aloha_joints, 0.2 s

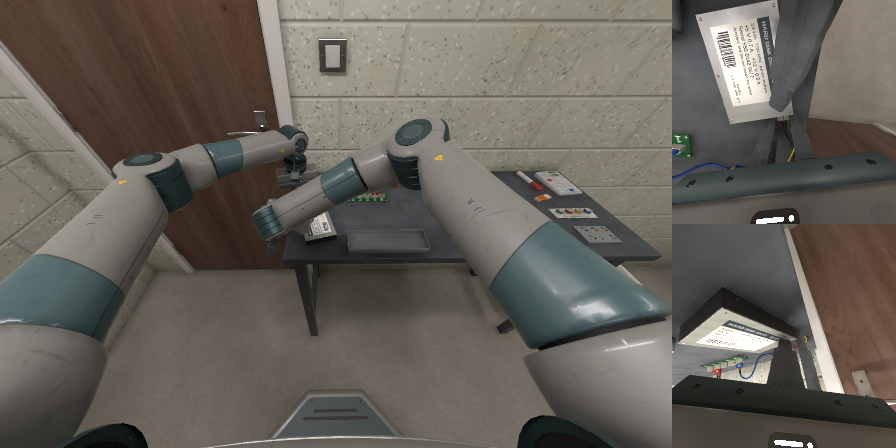R joints 93 -8 -119 91 -136 84 -35, 692 106 44, 78 -14 -61, 39 87 29, 0. L joints 84 17 -92 64 -94 84 -118, 740 115 15, 1 0 -100, -26 97 0, 22. Torso joints 663. Camera 132 1 569, 69 -1 -72, -1 -100 0
[1.463, 0.304, -1.607, 1.125, -1.644, 1.463, -2.057, 0.17, 1.630, -0.134, -2.081, 1.586, -2.380, 1.472, -0.607, 0.00, 0.663]

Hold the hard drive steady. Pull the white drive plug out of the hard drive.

[1.468, 0.322, -1.613, 1.137, -1.654, 1.467, -1.983, 0.00, 1.613, -0.131, -2.078, 1.573, -2.358, 1.447, -0.620, 0.00, 0.662]
